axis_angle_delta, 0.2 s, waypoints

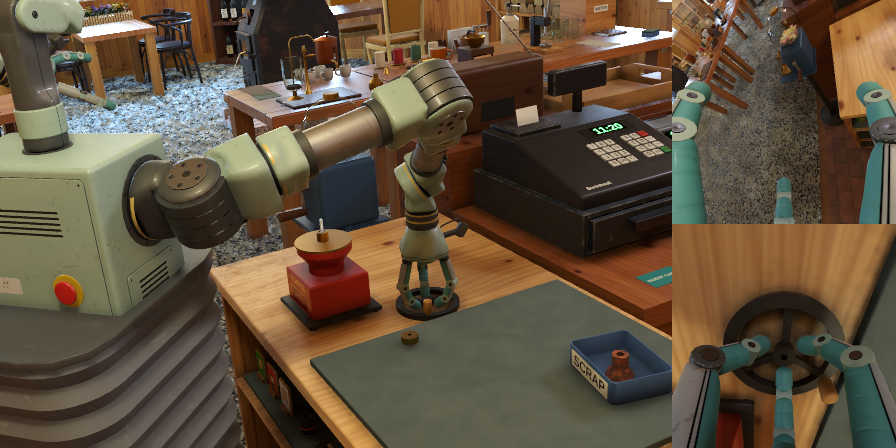R 470 -401 895, 0 0 -100, -93 -36 0, 31, tips 0 -24 147, 20 12 146, -20 12 147. L 419 238 1302, 82 -29 -50, -39 -91 -11, 142, tips 0 82 147, 71 -41 147, -71 -41 147. Base. Camera -832 -774 1590, 86 36 -36, 35 -93 -10

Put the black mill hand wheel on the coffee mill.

right position: 0.0 0.0 0.0; rotation: 0.59 -0.73 0.35 0.1; gripper: 2.6; thumb: 0.0 0.5 0.0; index: -0.3 -0.2 0.1; middle: 0.3 -0.2 0.0
left position: 0.0 0.0 0.0
base: 0.0 0.0 0.0
